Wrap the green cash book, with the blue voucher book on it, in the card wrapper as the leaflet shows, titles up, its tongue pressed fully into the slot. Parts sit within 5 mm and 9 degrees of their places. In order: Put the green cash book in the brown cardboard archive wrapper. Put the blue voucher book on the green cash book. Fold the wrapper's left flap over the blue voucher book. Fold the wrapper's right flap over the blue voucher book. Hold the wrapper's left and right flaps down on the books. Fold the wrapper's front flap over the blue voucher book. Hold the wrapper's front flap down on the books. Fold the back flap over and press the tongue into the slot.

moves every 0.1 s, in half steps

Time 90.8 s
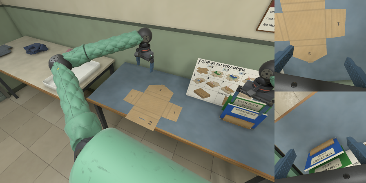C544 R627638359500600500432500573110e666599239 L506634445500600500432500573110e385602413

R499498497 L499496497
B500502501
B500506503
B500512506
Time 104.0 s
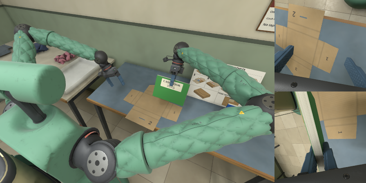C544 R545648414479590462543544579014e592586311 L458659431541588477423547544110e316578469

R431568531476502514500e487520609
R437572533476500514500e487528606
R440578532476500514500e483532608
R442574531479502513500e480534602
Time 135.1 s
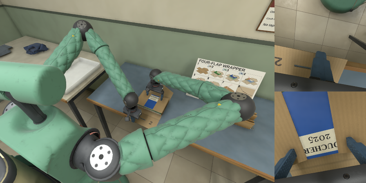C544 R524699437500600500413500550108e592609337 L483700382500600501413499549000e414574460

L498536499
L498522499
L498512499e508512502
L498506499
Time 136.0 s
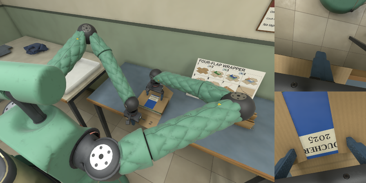C544 R524699437500600500413500550108e592609337 L483707382499600500413499549000e417578460

L505498507
L504492509
L501482505
L502468508
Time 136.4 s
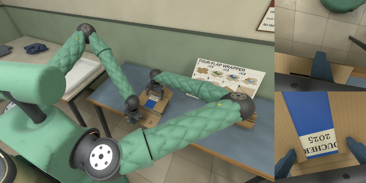C544 R524699438500600500414500550108e592609337 L484705384499600500413499549000e416578460

L504456509
L508452514e477480503
L509452519502500497500e477476500
L516452528510500492500
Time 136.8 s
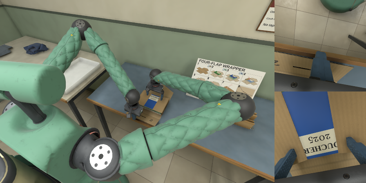C544 R524699438500600501414500550108e592609337 L486695386500600500413500549000e411573460

L521456535519500488500
L522462541527500486500
L523466544532500482500
L525478545534500481500
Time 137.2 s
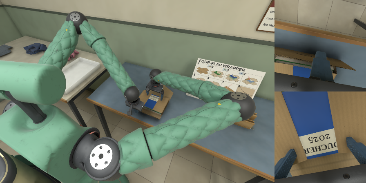C544 R524699438500600501414500550108e592609337 L491687395511597520413500549000e410561455

L521494547534500481500e526464460
L501526542532500482500
L478554538530500480500
L464566534517506475500
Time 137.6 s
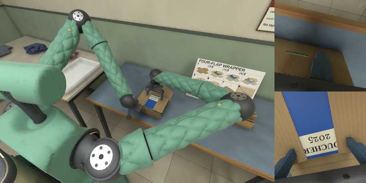C544 R524699438500600501414500550108e592609337 L490695404525588541413501550000e416557448

L464556530502514473500e468560558
L478520522490516473500e430548568
L496482519483518474500e402532565
L513460529479518476500e384518559
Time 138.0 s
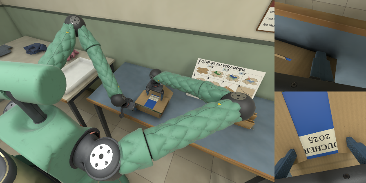C544 R524699438500600501414500550108e592609337 L487698410546584529422522559000e402566461

L523454544475516479500e381512549
L530452555473514479500e382512540
L531456558474514480500
L530476555476514481500
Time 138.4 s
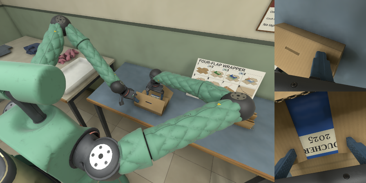C544 R524699438500600501414500550108e592609336 L493690421560580508433544560000e378568469

L527498548480510486500
L524516542485506494500e489528515
L519524534491502499500e514510504
L512520519e520510502
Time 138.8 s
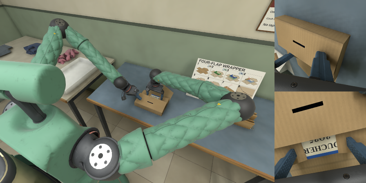C544 R524699438500600501414500550108e592609336 L498694429563578497437552558000e373573473

L504512509
L499506502
hold
hold
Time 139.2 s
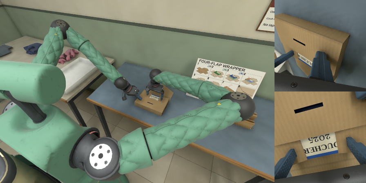C544 R524699438500600501414500550108e592609336 L498695429563578498437552558000e373575473

R496488495 L498504499
R499468502497498501460 L498510499
R517454533500500500460 L498514499
R536456565501500498460e486488536 L498516499
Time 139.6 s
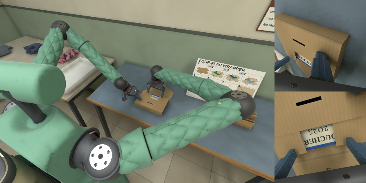C544 R527692442500600501414500550096e591607337 L498696429563577498438553558000e372577474

R546476583500500500460e480496553 L498518499499500502500
R550496592501500498460e479508560 L498520499
R552504593503500499460e477516563
R551504590503498499460e475514562
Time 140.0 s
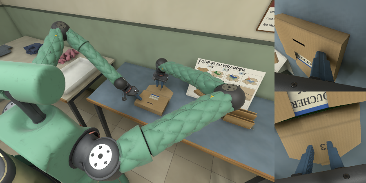C544 R538692462500600501413500550019e587607347 L498696429564577497438553558000e372578475

R554500594504498498471
R550504589
R547518586504500498500
R540534574
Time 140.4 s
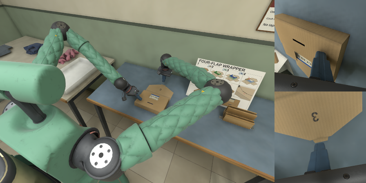C544 R549695481501600502413500549000e582610359 L498696429564577497438553558000e372578475

R523550544e478532545
R506552513
R498538499
R497522498
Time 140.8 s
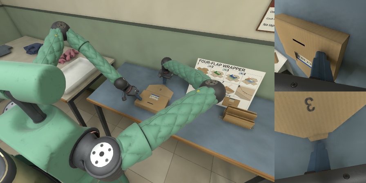C544 R551705484501600502413500549000e580615364 L498696429564577497438553558000e372578474

R498510499
R498508499
hold
hold
R494500494
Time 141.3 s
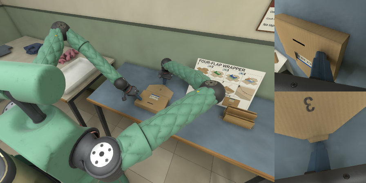C544 R551706484501600503413500549000e580616364 L498696429564577497438553558000e372578475

R492500490
R492498490
R493498491
R496492495
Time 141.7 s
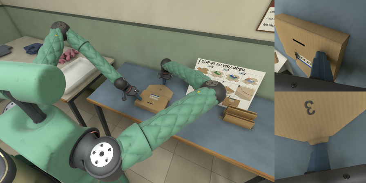C544 R550706483502600503413500549000e580616363 L498696429564577497438553558000e372578475

R498488496501500498500
R499492502512500491500
R501500505525500485500
R502500501531500483500
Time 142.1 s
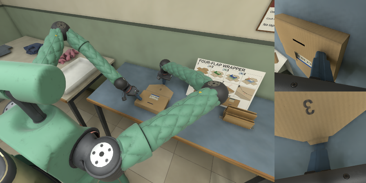C544 R551706484508599513413501549000e582615360 L498696429564577497438553558000e372578475

R498496496531500483500
R492494493519500491500
R492494493504500498500
R492496490486500508500
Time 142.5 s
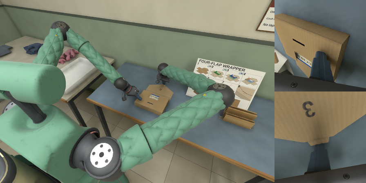C544 R550705483515595527413500549000e584614356 L498696429564577497438553558000e372578474

R491496488473500514500e484504532
R489496487467500517500e479506539
R488498486468500518500e479512539
R491498488478500515500
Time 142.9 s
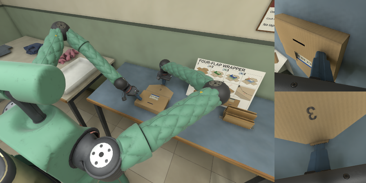C544 R549705481504600506413500549000e582613361 L498696429564577497438553558000e372578474

R491500488486500508500
R493504489
R494508494497500501500
R501498503
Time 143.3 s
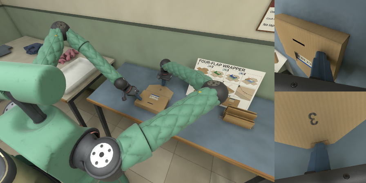C544 R548706479500600500413500549000e581614362 L498696429564577497438553558000e372578474

R503486511
R497488521
R487496530
R471504529
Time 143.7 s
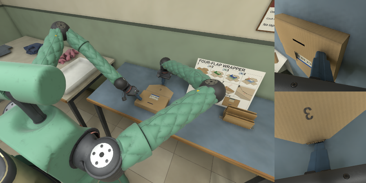C544 R547705483500600500413500549000e579615365 L498696429564577497438553558000e372578474

R458506524
R470506512
R487506502
hold
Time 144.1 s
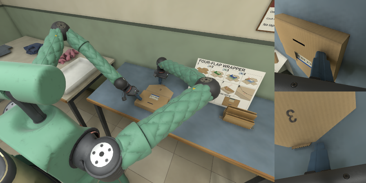C544 R542706486500600500413500549000e577616369 L498696429564577497438553558000e372578474

hold
R497500494 L500514500
R494500490 L500508500
R493500489
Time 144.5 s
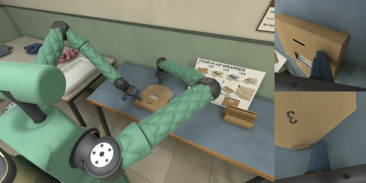C544 R541706486500600500413500549000e577616369 L498696429563577497438553557000e372577474

hold
R496494495
R497490498
R500494504
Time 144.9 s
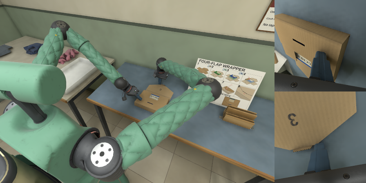C544 R541706485500600500413500549000e577615368 L498696429563578497438553558000e372577474

R502502508
R499504502
R495500493
R493496491
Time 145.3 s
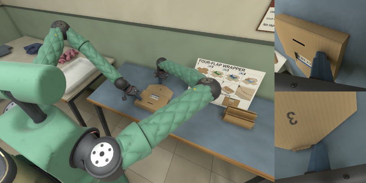C544 R541706485500600500413500549000e577616369 L498696429563578497438553558000e372577474

R495488493
R494470494e494488506
R492452490
R488440486
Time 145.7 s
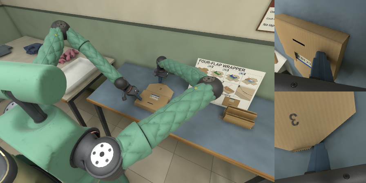C544 R541701484500600500413500549000e578612367 L498696429563578497438553558000e372576474

R484440479497500501500
R480442470490500506500
R475448460481500512500
R468452449475500515500
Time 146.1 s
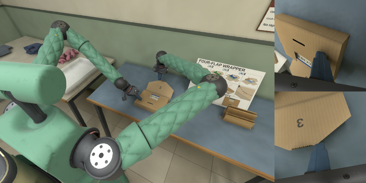C544 R538689479497600494413500549000e579607364 L498696429563578497438553558000e372577474

R462456438468500518500e495496509
R461472436466500519500e495506513
R463492437466500519500e495522516
R484534444466500519500e496544519
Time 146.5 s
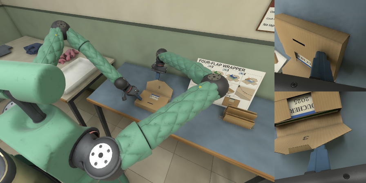C544 R530683466484594471413500549000e579607363 L498696429563578497438553558000e372577474

R511570458468500518500e495562525
R525586466475500515500e497568521
R525580469485500510500e500558512
R513534478497500501500
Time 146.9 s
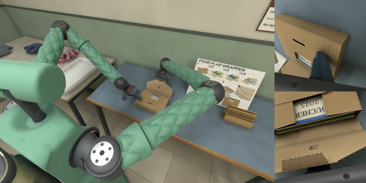C544 R535700458474585455413499549000e580618364 L498696429563578497438553558000e372577474

R498486483509500493500
R480456470518500490500
R469444450521502487500
R466442443525500485500
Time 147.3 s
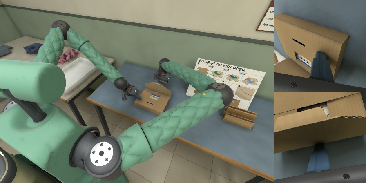C544 R532694451480591464413500550000e585613355 L498696429563578497438553558000e372577474

R467442446528500484500e521458436
R465450445530500485500
R464464442529500482500 L498508499
R464490442529500482500 L500502500
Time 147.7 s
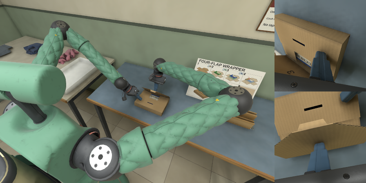C544 R525684439492599486413500549000e590604339 L498696429563578497438553558000e372577474

R465518445528500484500 L498498499
R472534453518500490500e511510474 L498498496
R477538464e506516494 L495498493
R487528483e500512507
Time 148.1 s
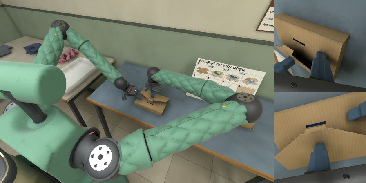C544 R519690429500600500413500549000e593605331 L498695429563578498437552558000e372576474

R494518494e499510509
hold
R498500499
L498500496
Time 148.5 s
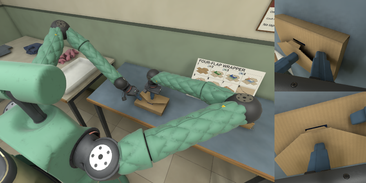C544 R519693428500600500413500550000e593606331 L498695429563578498437552558000e372576473

hold
hold
hold
R498502499 L498500496
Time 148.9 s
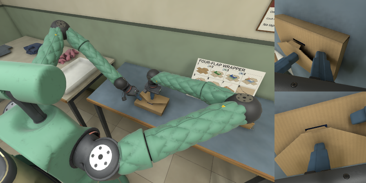C544 R519693428500600499413500550000e593606331 L498695429563578498437552558000e372576474

R497506498 L496500495
R497508498
R497508498
R497510498 L498500499
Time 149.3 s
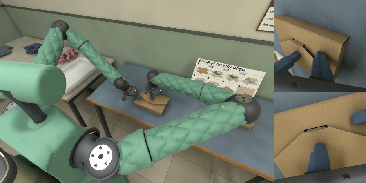C544 R519695428500600499413500549000e593607332 L497695428563578498437552558000e372576474

R497510498 L500500500
R498508499
R498508499
hold
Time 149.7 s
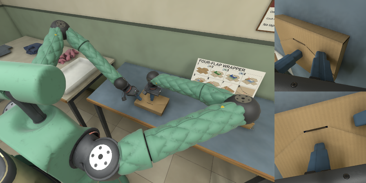C544 R519696428500600500413500549000e593608332 L497695428563578497437552558000e372576474

hold
R498472499 L483470502e492466486
R499440497500500500540 L467442501500500500540e471432474
R507422481502500501540 L459424499500500500540e464416463
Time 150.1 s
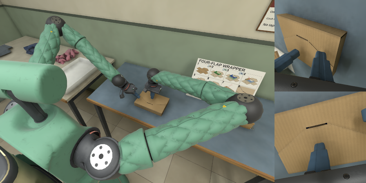C544 R519689428500600500413500549000e593605330 L493688429563578497437552557001e368569471

R518424462500500500540 L457424498500500500540e467414457
R527430453500500500540 L459426499500500500540e469410450
R528432456500500500540 L461430500500500500540e473408443
R527434458498500499540 L461430503500500500540
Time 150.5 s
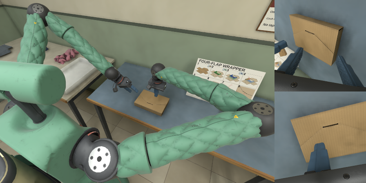C544 R525674418500600500413500549008e595601316 L485672429563578497437553557083e358551461

R524438463498500499540 L462436501500500500538
R511462477500500500540 L476460502
R502484492500500500540
R500498500498500499540 L497500501
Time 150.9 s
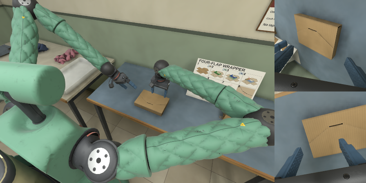C544 R528667414500600500413500549089e596600309 L481665430563578497437553557110e353539452

R497500501498500499532
hold
hold
hold
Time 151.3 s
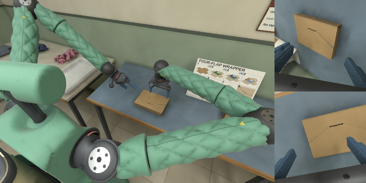C544 R528668414500600500413500549110e596600309 L481665430563578497437553557110e353539451

hold
hold
hold
hold
hold
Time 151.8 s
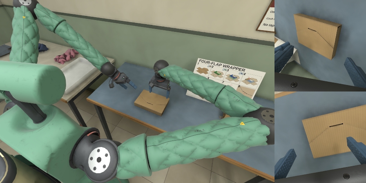C544 R528668414500600500413500549110e596600309 L481665430563578497437553557110e354539451

R496496500
hold
hold
hold
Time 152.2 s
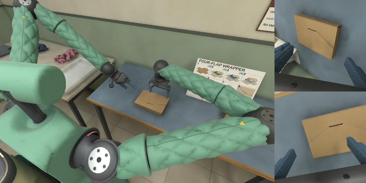C544 R528668414500600500413500549110e596600309 L481665430563578497437553557110e353539451

hold
hold
hold
hold
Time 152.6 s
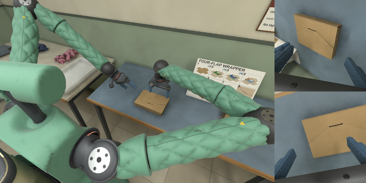C544 R528668414500600500413500549110e596600309 L481665430563578497437553557110e353539451

hold
hold
hold
hold
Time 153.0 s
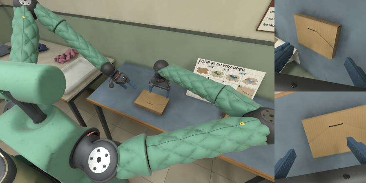C544 R528668414500600500413500549110e596600309 L481665430563578497437553557110e353539451

done
